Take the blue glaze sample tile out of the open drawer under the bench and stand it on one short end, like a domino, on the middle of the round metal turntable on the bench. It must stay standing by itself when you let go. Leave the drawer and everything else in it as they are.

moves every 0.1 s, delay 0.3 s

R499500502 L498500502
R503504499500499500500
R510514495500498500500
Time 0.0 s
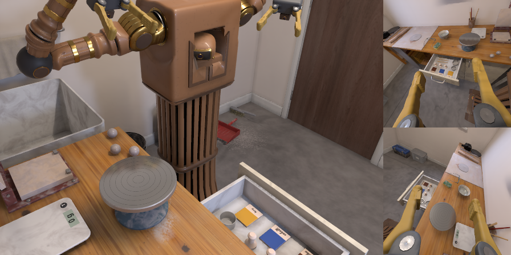C534 R469550419561550438432492427100e386581459 L564566480462547420409496541100e611528596

R520528489499497500500e499497502
R529539484499495500500 L497500501
R535547481499494500500
R538551480499493501500
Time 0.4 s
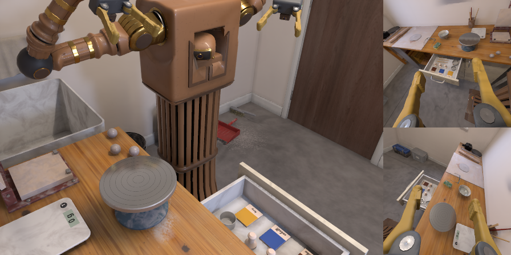C534 R471552418562550439433492426100e386582459 L565566480462547421409496541100e611529596

R539552479499493501500
R540552480498492501500
R541552480498492501500
R542552481498491501500
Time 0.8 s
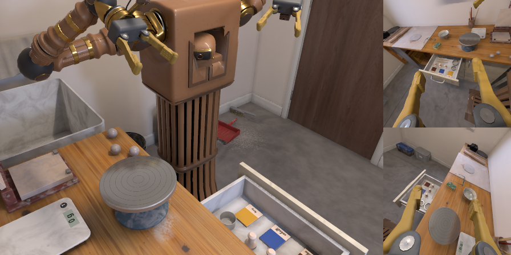C534 R483568411565550443438491422100e385584461 L564566480462547421409496541100e611529596

R543551481498491501500
R544551482498490502491
R545550483498489502500
R546549483498488503500
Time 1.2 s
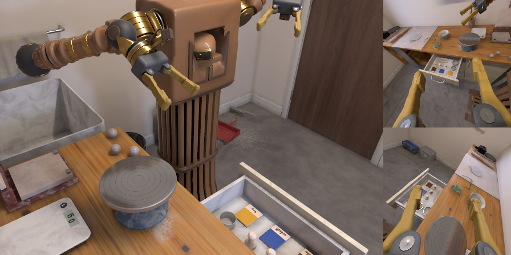C534 R497585403569550448446488417100e387579458 L564566480462547421409496541100e611529596

R549547485498486504500
R551545487497484505500
R553541491497482506500
R555539498498480507500e593450463
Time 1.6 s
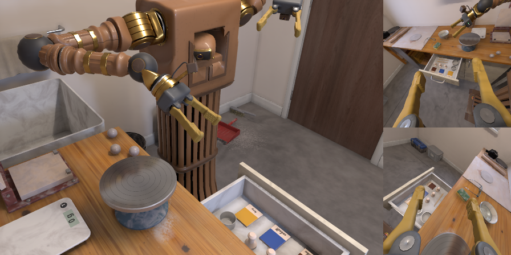C534 R512602397573551456457485411091e395570448 L564566480462547420409496541100e611529596

R552532503499480508500
R545523502498482509500e630419491
R537511498496484509500e633428507
R534506501496483509500e631448518
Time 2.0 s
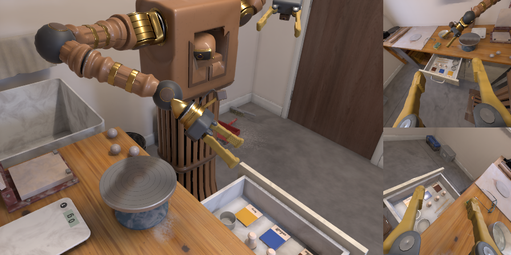C534 R531616394578556471478482404091e414559436 L564566480462547421409496541100e611529596

R534506506498481511500
R534507509499480512500
R533509510500480513500
R529510510502480514500
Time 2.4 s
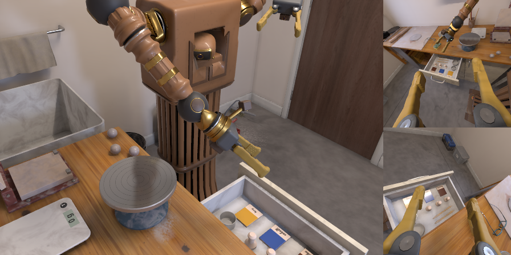C534 R544621393576563485499478402091e449535435 L564566480462547421409496541100e611529596

R525510509503480515500 L497499502
R520511508504481515500
R517511507504482515500
R511509506504484514500
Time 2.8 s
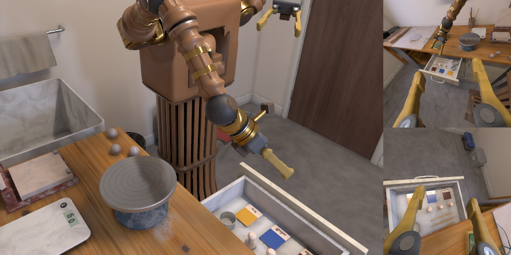C534 R555624395568574503525481405091e478532442 L564566480462547421409496541100e611529596

R504508507505486513500
R498507508506489511500
R494505509505492509500
R493503507503495506500
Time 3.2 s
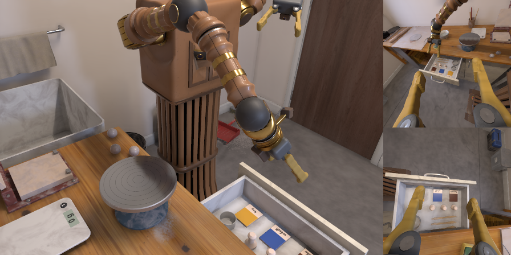C534 R562628396552583520547492412091e494542445 L564566480462547421409496541100e611529596

hold
hold
hold
hold
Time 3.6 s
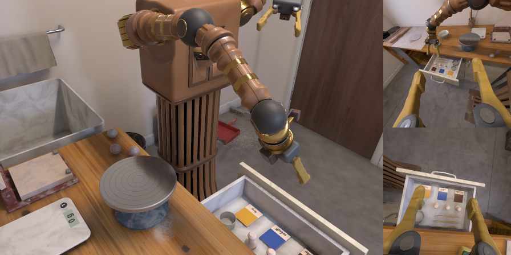C534 R562629396541587528556500417091e499551444 L564566480462547421409496541100e611529596

hold
hold
R492503510
hold
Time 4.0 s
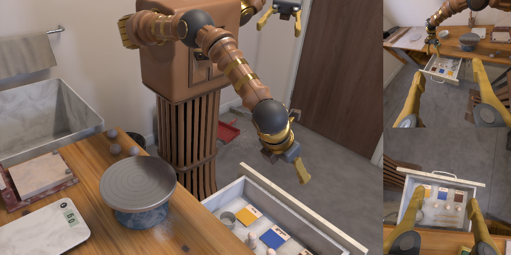C534 R562629396541587528556500417091e499552444 L564566480462547421409496541100e611529596

hold
hold
hold
hold
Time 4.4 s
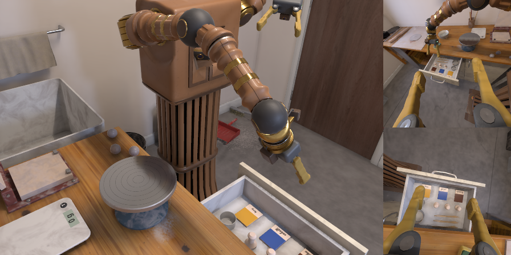C534 R562628397541587528556500417091e499551444 L564566480462547421409496541100e611529596

R493506508 L497502502
R493511508e501537492 L497507502e506511486
R493517508e501543492 L497513502e506518486
R493523508e501550492 L498520501e507526486
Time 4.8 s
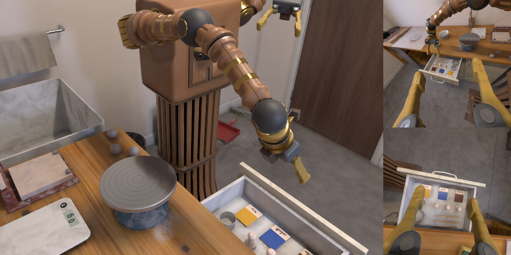C534 R562628397541587528556500417091e499551444 L564566480462547421409496541100e611529596

R494528508e502554493 L498525501e507530485
R494533507501500500500e502558493 L498530501e507531485
R494533507e502559493 L498531502e506531485
R494531506e502558493 L498529502e506532486
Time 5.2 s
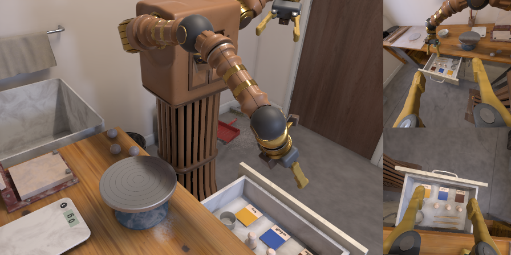C534 R562633397541587528556501417091e498555444 L564570480462547421409496541100e611532596

R495528506e502556494 L497527502e507532486
R495526507e502554494 L497525502e507532486
R496526507e502554494 L497526501e507532486
R496526506e502554494 L498525501e507532486
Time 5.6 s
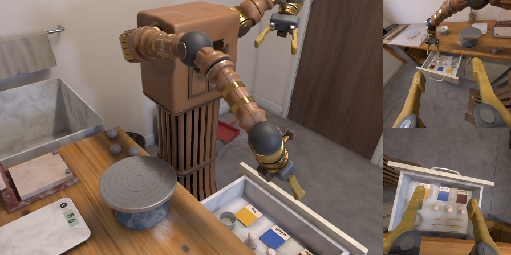C534 R561643397541587528556500417091e498564444 L564581480462547421409496541100e611540596

R496525505e502553494 L498524501e507531486
R495523505500500500500e502551494 L498522502e507530487
R496522506e501550494 L498522502e506529487
R496522506e501550494 L497523502e506530487
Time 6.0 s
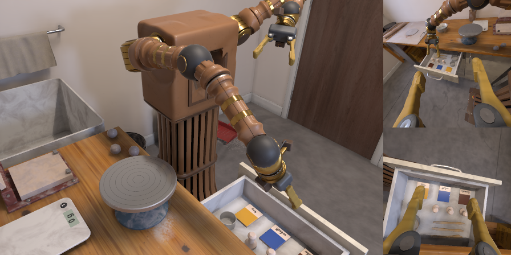C534 R562652397541587528556501417091e499573444 L564589480462547421409496541100e611549596

R496524505e502553494 L497525501e506530487
R496525504e502553494 L497525501e506531487
R496526505e502554494 L498526501e506531487
R497525505e502553494 L498525502e507532487
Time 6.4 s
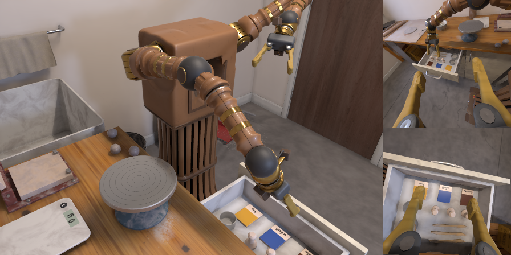C534 R562660397541587528556500417091e498581444 L564597480462547421409496541100e611557596

R496523505e502551495 L498524502e507531487
R497522504e502551495 L498524502e507530487
R497522504e502550495 L498523501e506529487
R497522504e501550494 L498524501e506529487
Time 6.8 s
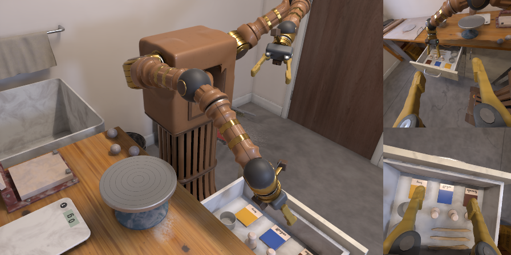C534 R561669397541587528556501417091e498590444 L564605480462547421409496541100e611565596

R497522504e501550495 L497523501e506529487
R497522504e501549495 L497523502e506530488
R497521504e502549495 L497522502e506530488
R497518505e501547495 L498519502e506530489
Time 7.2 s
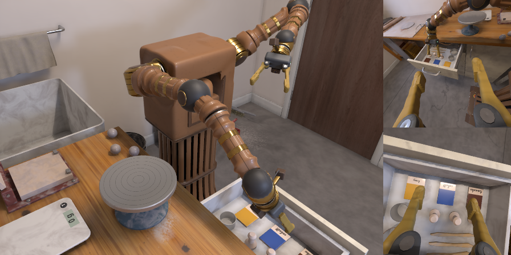C534 R561676397541587528556501417091e499598444 L565613480462547421409496541100e611573596

R497513505e501542496 L498514501e506527489
Re501535495 L498508501e506519489
R496502504 Le506512488
hold
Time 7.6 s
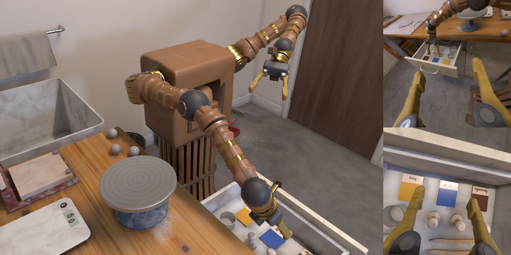C534 R562683397541587528556501417091e499606444 L564621480462547421409496541100e611581596

hold
R497500504
hold
hold
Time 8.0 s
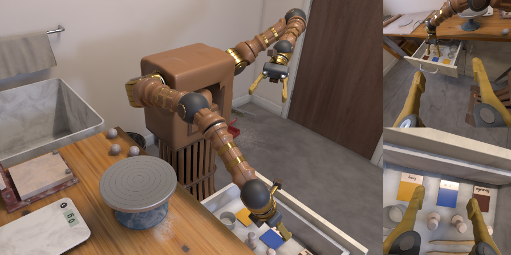C534 R561685397541587528556501417091e498609444 L564622480462547421409496541100e611585596

R500511506499500499496
R502522507
R502532508499499499500
R501532507500499499500
R499526507
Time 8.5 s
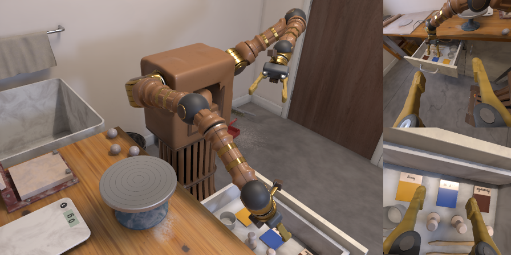C534 R562686397541587528556500417087e498609444 L564622480462547421409496541100e611585596

R498518506
R497509506
hold
R496500505
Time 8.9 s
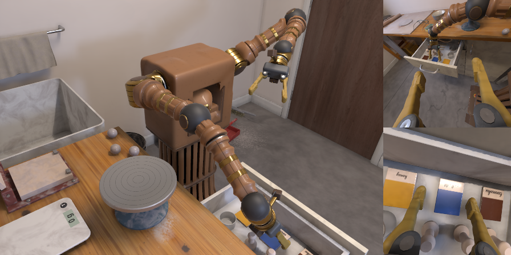C534 R563697398541587529557500418087e500617443 L564622480462547421409496541100e611585596

hold
hold
hold
hold
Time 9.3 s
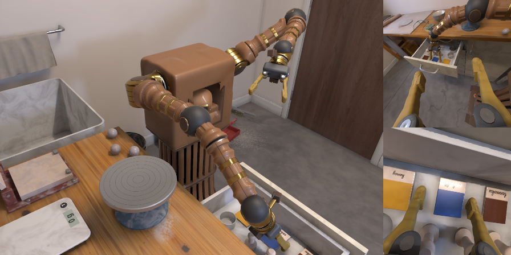C534 R563699398541586529557500418087e500619443 L564622480462547421409496541100e611585596

hold
R497497505
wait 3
R496498505499500499460
R496498505499500499460
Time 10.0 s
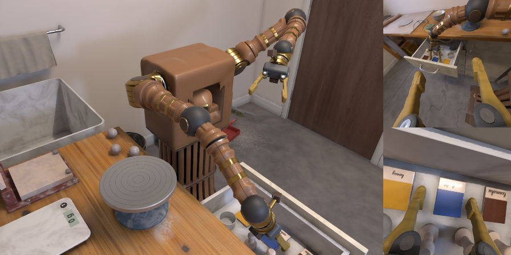C534 R563699398541586529557500418087e500619443 L564622480462547421409496541100e611585596

R496498505500500499460
R496499505500500500460
R496499505500500500460
R496499505500500500490
R496499505500500500490
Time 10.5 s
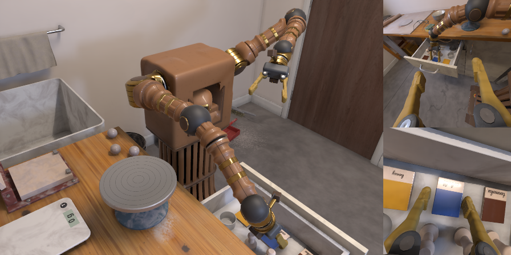C534 R564698398542586528557499418059e500618443 L564622480462547421409496541100e611585596

R496499505500500500490
hold
hold
hold
hold
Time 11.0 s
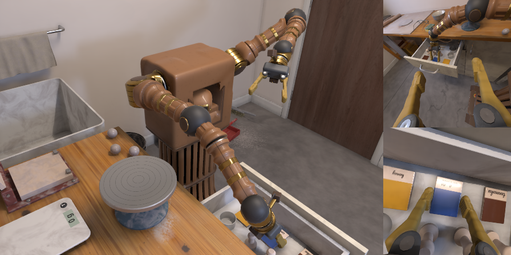C534 R563699398542586528558499418058e500619443 L564622480462547421409496541100e611585596

R496498505 L498499501
R496495505e500523497 L498496501e506501488
R496490505e500518497 L498491501e506496488
R497484505e500512497 L498486502e506490488
R497478505e500507497 L498481502e506485488
R496474505e500502497 L498476502e506481488
R496469505e500497497 L498471501e506478488
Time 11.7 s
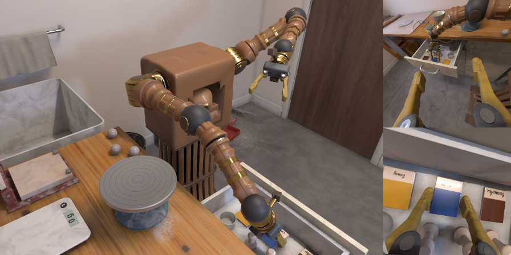C534 R563697398541586529557500418058e500618443 L564620480462547421409496541100e611584596

R496464506e500493497 L497466501e506477488
R496465506e500494497 L497467502e506477488
R495467506e500496497 L498468502e506477488
R495470506501501500500e500498497 L498471502e506477488
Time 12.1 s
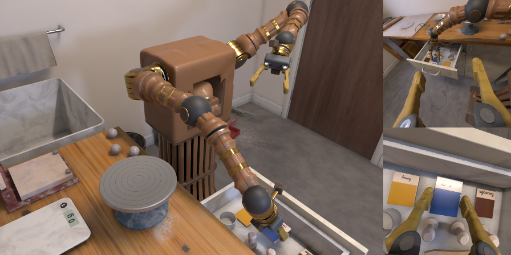C534 R564689398541586528557499418058e500610443 L564612480462547421409496541100e611577596

R495471506e500499496 L498471501e506477487
R495472507e500500496 L498472501e506477487
R495473507e500501496 L498473501e506477487
R494473507e500500496 L498472501e506477487
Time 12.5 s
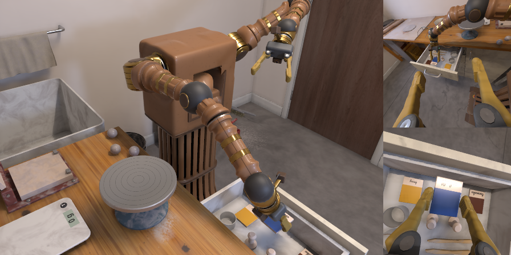C534 R564678398541586529557500418058e500599443 L564602480462548421409496541100e611568596

R494474507e500501496 L498473502e506477487
R494473507e500501496 L497472502e506477487
R494474507501500501500e500502496 L498473502e506478487
R493473508e500501496 L498471502e506478487
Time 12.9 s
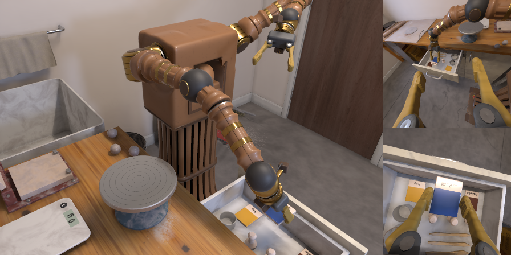C534 R564669398542586529557500418058e500590443 L564593480462547421409496541100e611558596

R493474508e500502496 L498472502e506478487
R493475509e501502496 L498473502e506478486
R493476509e501502496 L497473501e506478486
R492477509e501503496 L497474501e506479486
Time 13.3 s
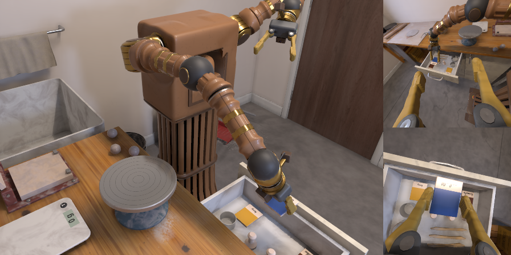C534 R563660398541587529557500418058e500581443 L564583480462547421409496541100e611549596

R492478509e500504496 L497474501e506480486
R492479509502501501500e500506496 L498475502e507481486
R492478510e501505496 L498474502e507479486
R492478510e501504496 L498474502e507478486
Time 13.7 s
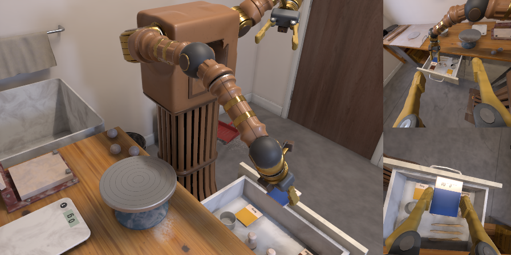C534 R563651398541587528557499418058e500572443 L564575480462547421409496541100e611541597

R491477511e501503496 L497473502e506477486
R491478510e500504496 L497474502e506478486
R490478510e500505495 L497474502e507479486
R490479511e500505495 L498474502e507479485
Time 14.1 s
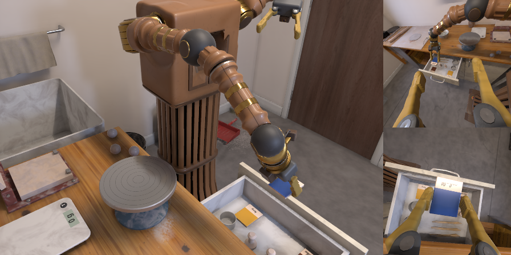C534 R564643398541586528557500418058e500563443 L564566480462547421409496541100e611532597

R490479511e500505495 L498473501e507479485
R490480512503501502500e500506495 L498474502e507480485
R490482512e500508495 L497476502e507479485
R490486512e500511495 L497480502e507478484
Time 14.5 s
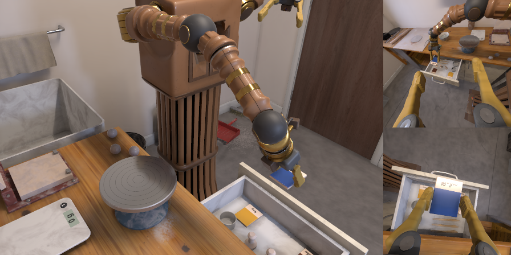C534 R563634398541586528557500418058e500554443 L564558480462547421409496541100e611523597

R490491512e501515495 L497484502e507483484
R490496512 L497490502e507491484
R490500512
hold
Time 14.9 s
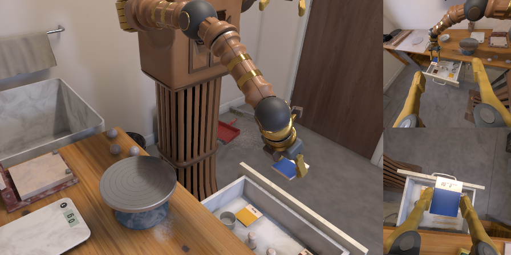C534 R563627398541587529557500418058e500546443 L564550480462547421409496541100e611515597

L498498501
hold
hold
hold
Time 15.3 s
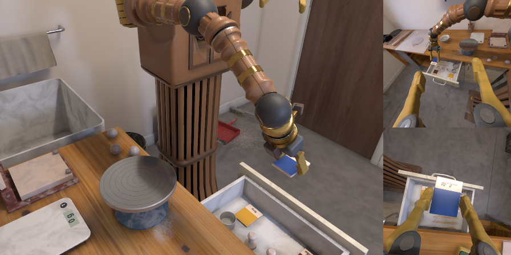C534 R564625398541587529557500418058e500543443 L564549480462547421409496541100e611511597

R485502510502500501500
R479499508501499501500
R470495505497497502500
R462493503492495504500
R454492502487493506500
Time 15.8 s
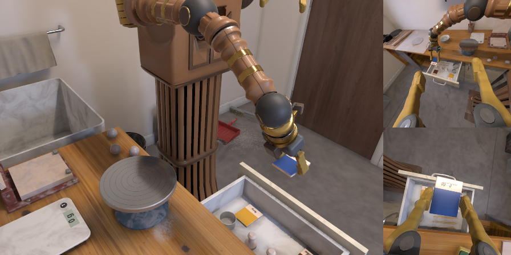C534 R563625398541587528557500418058e500543443 L564548480462547421409496541100e611511596

R448493503484492507500
R443493502482492508500e501473513
R440491500480492507500e500473514
R438488498479492507500e495473513
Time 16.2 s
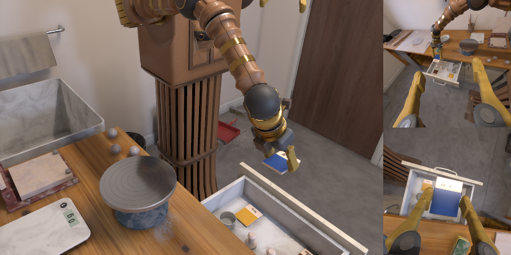C534 R555622396538590522561494421058e498532444 L564548480462547421409496541100e611511596

R435488498479492506500e488474509
R432488498479493506500e481475505
R430489498478494506500e476477502
R430489499478495507500e471479499
